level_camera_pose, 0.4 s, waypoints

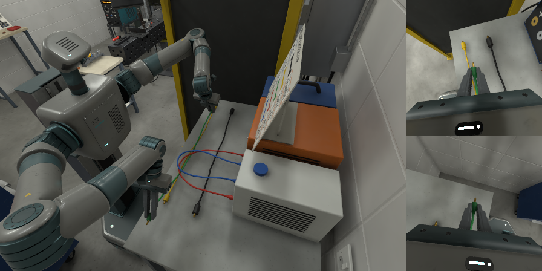R -231 709 322, -16 89 -43, -96 -5 26, 14. L 7 718 925, 17 89 43, 91 4 -42, 14. Base. Camera 820, -4 71 71, 100 6 0
R442677331484589457404495526014 L502679481517589543591504458014 B500500500

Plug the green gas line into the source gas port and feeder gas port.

R448664355494593463403486481000 L509665480520591536567514427001
